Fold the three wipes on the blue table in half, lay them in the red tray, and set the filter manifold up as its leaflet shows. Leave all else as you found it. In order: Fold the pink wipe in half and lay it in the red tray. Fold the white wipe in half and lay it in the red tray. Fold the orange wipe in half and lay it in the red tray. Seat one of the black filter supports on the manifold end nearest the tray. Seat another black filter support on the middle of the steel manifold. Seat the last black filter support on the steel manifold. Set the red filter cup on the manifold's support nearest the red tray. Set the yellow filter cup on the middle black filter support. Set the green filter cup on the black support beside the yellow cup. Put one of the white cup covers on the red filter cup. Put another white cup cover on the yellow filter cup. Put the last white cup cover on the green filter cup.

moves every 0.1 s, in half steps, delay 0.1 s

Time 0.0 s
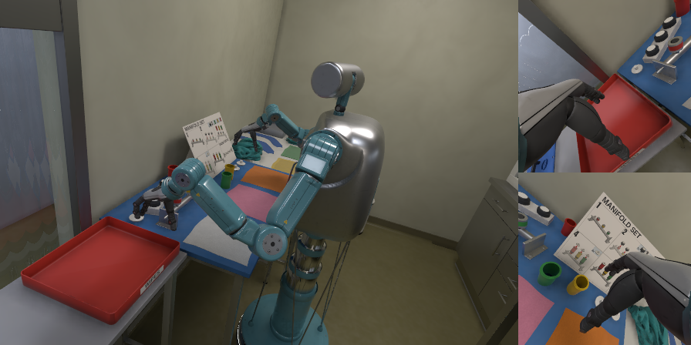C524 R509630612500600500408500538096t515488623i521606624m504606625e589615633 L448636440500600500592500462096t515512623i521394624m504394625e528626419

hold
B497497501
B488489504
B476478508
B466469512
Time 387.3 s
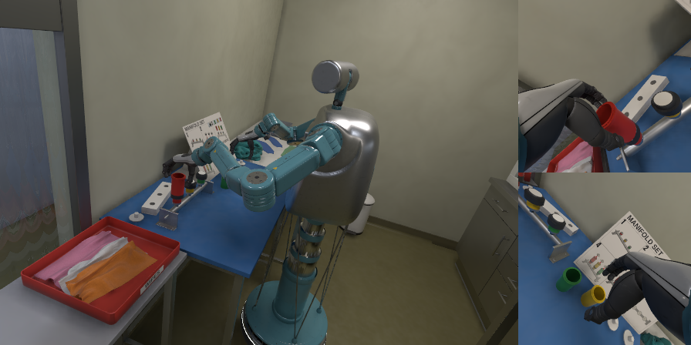C524 R506638601495600501401495516075t515502624i521592625m504592625e575618650 L448634509479598507592522468071t515496624i521411625m504411625e517595434

L500464500
L500466500
L500468500
L500472500e496484499
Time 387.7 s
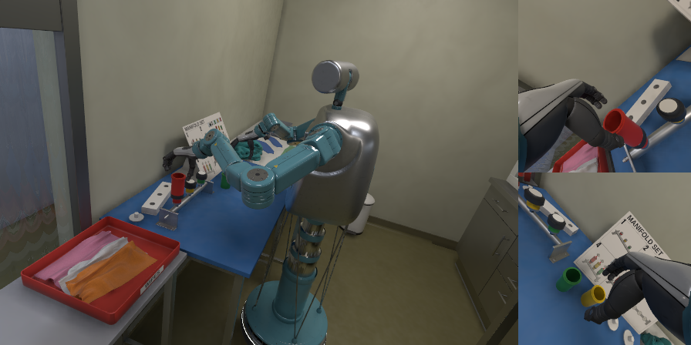C524 R506638601495600501401495516075t515502624i521592625m504592625e575618650 L448626509479598507592522468071t515496624i521410625m504411625e516593434

L500478500
L500488500
hold
hold
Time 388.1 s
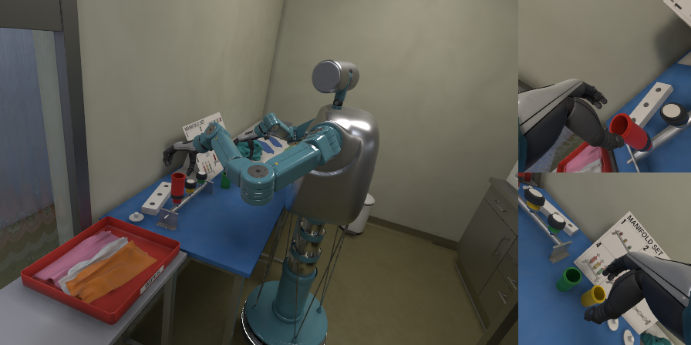C524 R506638601495600501401495516075t515502624i521592625m504592625e575618650 L448623509480598507592522468071t515496624i521410625m504411625e515591434

hold
hold
R497500505 L491496496500502500500t500494500i500506500m500506500
R493502510 L483494490500504500500t500488500i500511500m500511500
R489504512500498500500 L477494488500506497500t500488500i500512500m500512500
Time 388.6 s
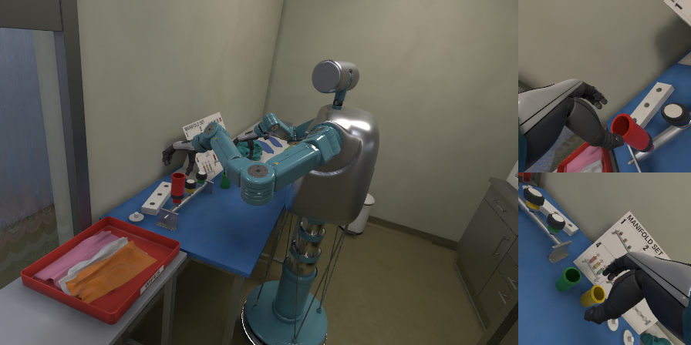C524 R505639602495600501401495516075t515502624i521592625m504592625e575618650 L446623508480598507592522467061t515491624i521416625m504416626e515590433

R488504513 L473494486500506497500t500498500i500501500m500501500
R487504515500498500500 L469494485500508497500t501493499i500504499m500502499
R487506518 L467496484500508497500t500498500i500504500m500504500
R486508517498498499500 L464498484500510497500t500496500i500505500
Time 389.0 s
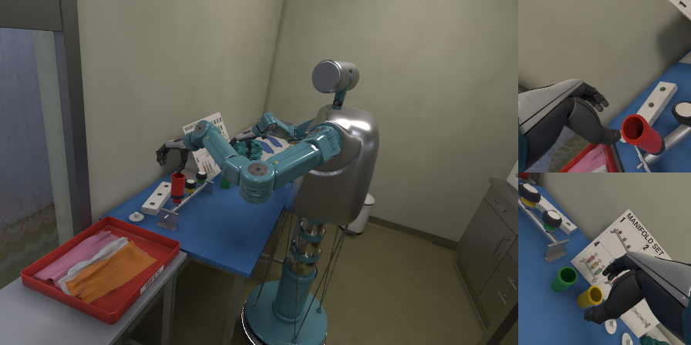C524 R502640605495600501401495515075t515502624i521592625m504592625e576617652 L440622505482598508590519462046t515483624i521423625m504421625e514589434

R484510518 L461500482500510497500t500497500m500501500
R484512518501496498500 L458500483498510496500t501488498i500507499m500503499
R484512518 L456504483497510498500t500499500i500501500m500501500
R486514517500498500500 L451512482498512499500i500499500m500501500
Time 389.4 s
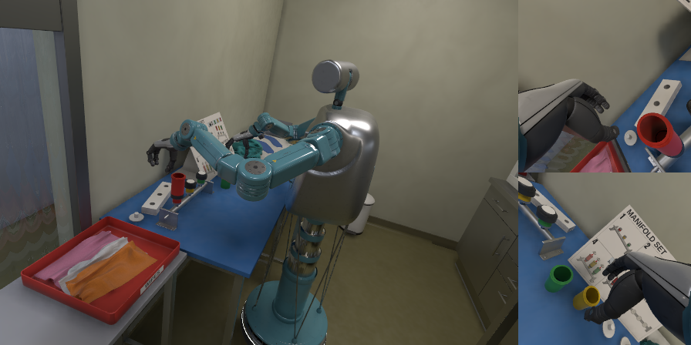C524 R499642609496600501401496513075t515502624i521592625m504592625e577616653 L430622501486599508587516454036t515477624i521428625m504425625e512589437

R484516516498498499500 L450518481500512497500
R484518516 L448524483498512496500
R484520516500496500500 L452528485497512498500
R484524516500496500500 L458532490497514498500
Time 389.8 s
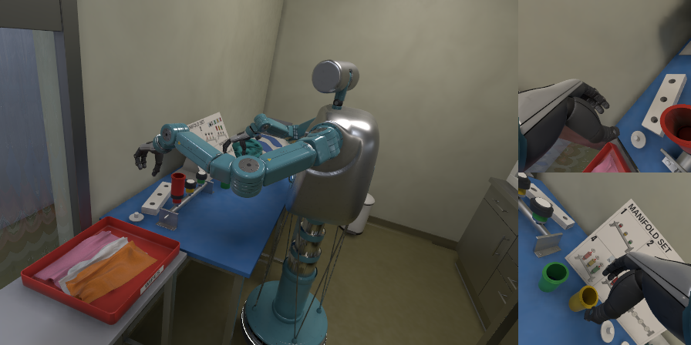C524 R495646612497600500401497510075t515502624i521592625m504592625e578616653 L420628498489599508583513446041t515481624i521425625m504425625e507591444

R485528514 L466534493498512499500
R489528509501498498500 L471538496498510499500
R494528505501496498500 L477544498498506499500
R496530502 L483548500498504499500
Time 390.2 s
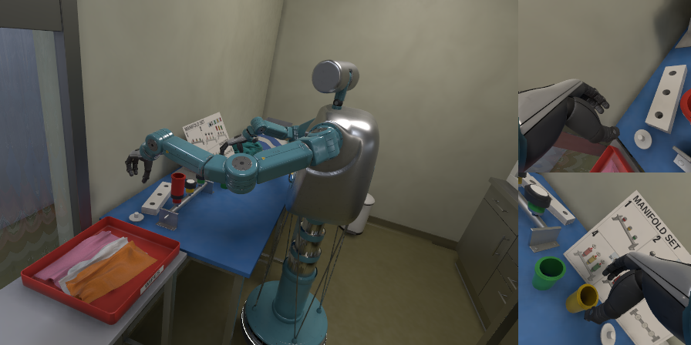C524 R493651614498600501400498509075t515502624i521592625m504592625e578617653 L415635497491599508579512440041t515481624i521425625m504425625e503593451

R500530500 L486552500498504499500
R500528500 L490552500498504499500
R500528500 L496552499498504499500
R500528500 L498548499
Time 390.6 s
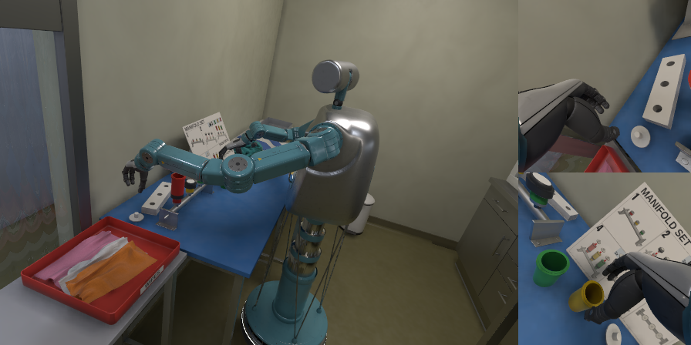C524 R493658614498600501400498508075t515502624i521592625m504592625e580619652 L413646497492599507578510438041t515481624i521425625m504425625e502597457

R500526500 L498544499
R500522500 L500540500
R500522500 L499540502
R500520500 L500534500
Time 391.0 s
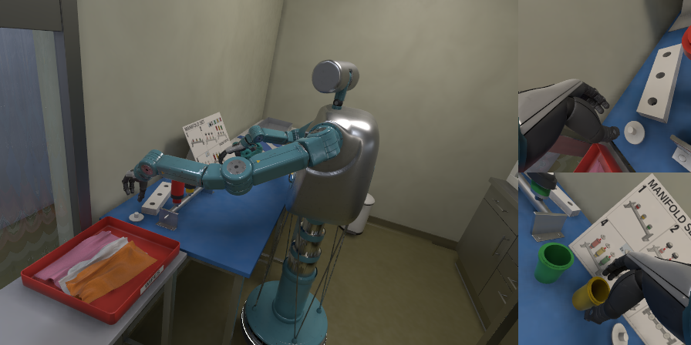C524 R493663614498600501400498508075t515502624i521592625m504592625e581621651 L412654497492599507577510438041t515481624i521425625m504425625e502600460

R500518500 L500530500
R500516500 L500528500
R500512500 L500524500
R500508500
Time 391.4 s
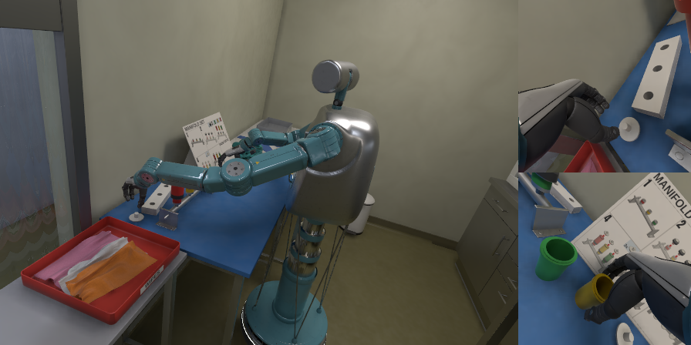C524 R493666614498600501400498508075t515502624i521592625m504592625e581622650 L412661497492599507577510438041t515481624i521425625m504425625e502602463

L500504500
L500500500
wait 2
Rt500505500i500494500m500495500
hold
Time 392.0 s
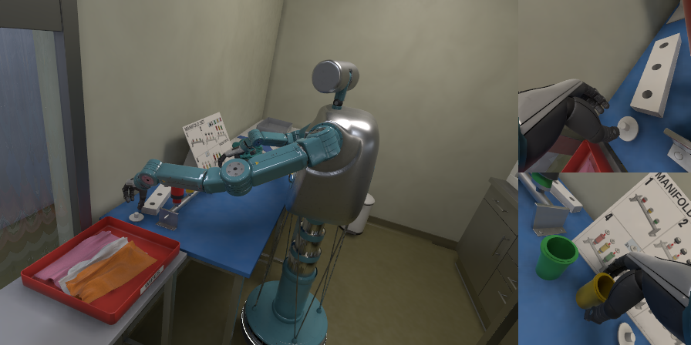C524 R493666614498600501400498508070t515504624i521589625m504589625e581622650 L412661497492599507577510438041t515481624i521425625m504425625e502603463

Rt500505500i500494500m500495500
Rt500505500i500494500m500495500
Rt500505500i500495500m500495500
Rt500505500i500495500m500495500
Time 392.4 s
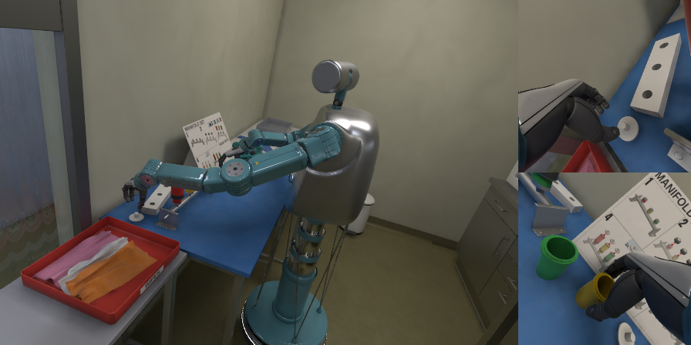C524 R493666614498600501400498508058t515510624i521582625m504583625e581622650 L412661497492599507577510438041t515481624i521425625m504425625e502603463

Rt500505500i500495500m500495500
Rt500504500i500495500m500495500
Rt500504500i500495500m500495500
Rt500504500i500495500m500495500
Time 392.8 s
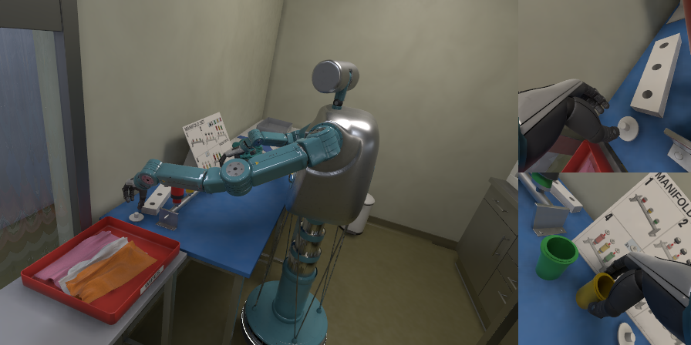C524 R493666614498600501400498508049t515514624i521577625m504578625e581622650 L412661497492599507577510438041t515481624i521425625m504425625e502603463

Rt500504500i500495500m500495500
Rt500499500i501500500m500495500
Rm500495500
Ri500501500m500495500
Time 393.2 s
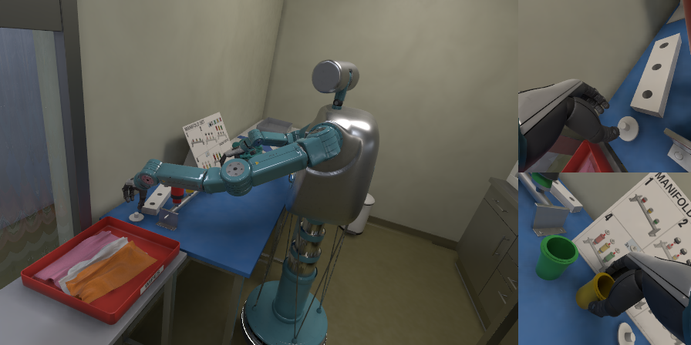C524 R493666614498600501400498508045t515514624i521575625m504572625e581622650 L412661497492599507577510438041t515481624i521425625m504425625e502603463

Rt500501500m500499500
Rt500509499i499495499m500499499
Rt501517498i500490499m500497499
Rt501522497i500487498m500494498
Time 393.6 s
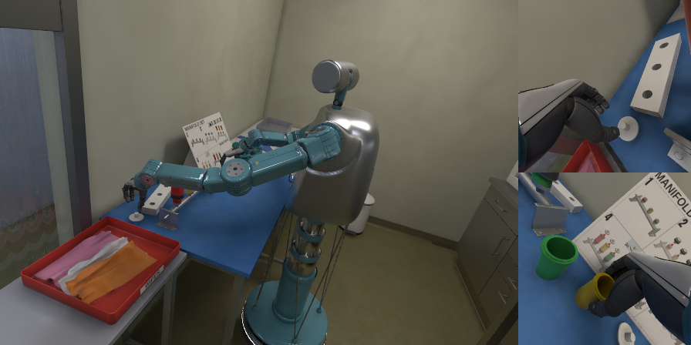C524 R493666614498600501400498508042t515516624i521574625m504572625e581622650 L412661497492599507577510438041t515481624i521425625m504425625e502603463

Rt501519497m500493498
Rt501520496i499486497m500491497
hold
hold
Rm501492498
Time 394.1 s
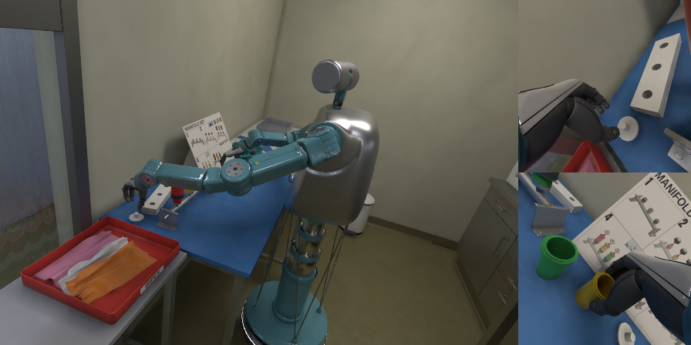C524 R493666614498600501400498508040t515517624i521573625m504571625e581622650 L412661497492599507577510438041t515481624i521425625m504425625e502603463

hold
hold
hold
hold
hold
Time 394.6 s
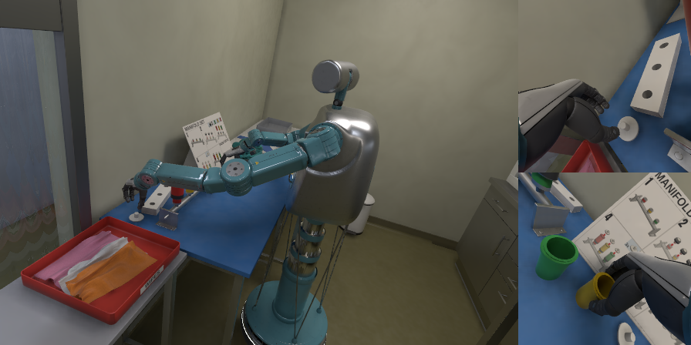C524 R493666614498600501400498508040t515517624i521573625m504571625e581622650 L412661497492599507577510438041t515481624i521425625m504425625e502603463

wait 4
R500488500
R500478500
R500470500
R501466498
R500460500e489482512
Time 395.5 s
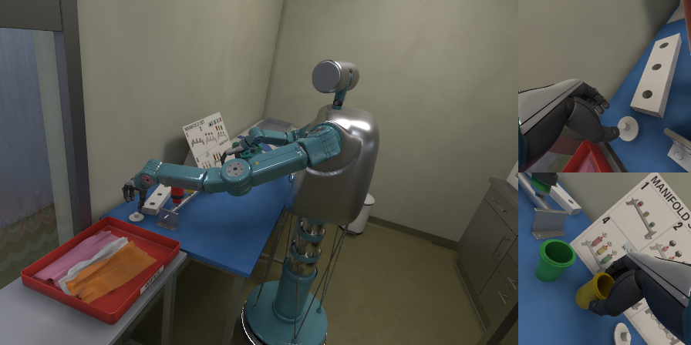C524 R493662614498600501400498508040t515517624i521573625m504571625e581621651 L412661497492599507577510438041t515481624i521425625m504425625e502603463

R498456499
R500452497498498499500
R498450496
R496450492500496500500
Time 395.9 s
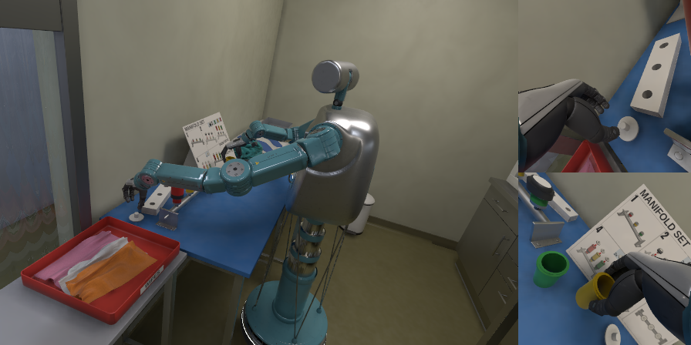C524 R493652614498600500400498507040t515517624i521573625m504571625e578617653 L412661497492599507577510438041t515481624i521425625m504425625e502603463

R493454485
R489454477500494500500
R483454468500494500500
R477456457500492500500
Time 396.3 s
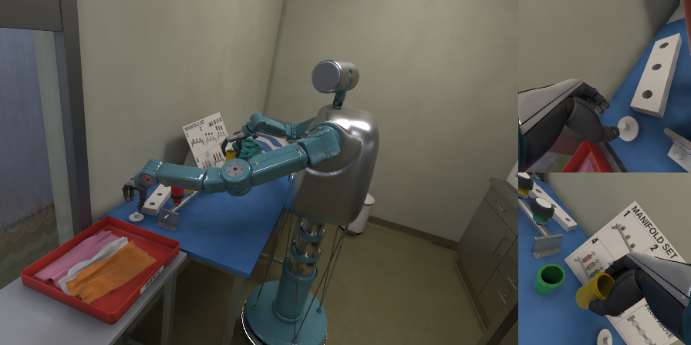C524 R491642610498600500400498504040t515517624i521573625m504571625e572614651 L412661497492599507577510438041t515481624i521425625m504425625e502603463

R474460450500492500500
R473466444500492500500
R473472444500492500500
R473478444500490500500
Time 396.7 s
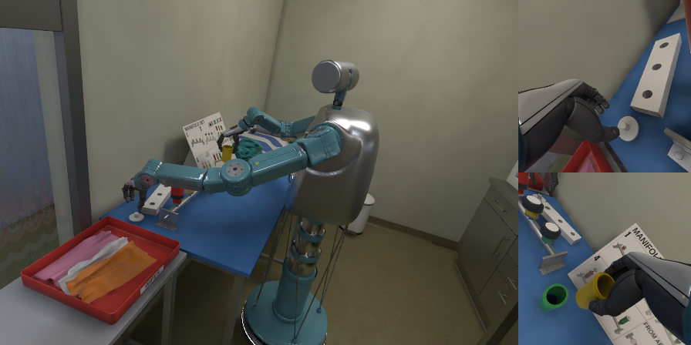C524 R486635599498600500400498498040t515517624i521573625m504571625e562612645 L412661497492599507577510438041t515481624i521425625m504425625e502603463

R472480443500488500500
R471482440499488502500
R471484437499490502500
R470488435500490500500e459482458
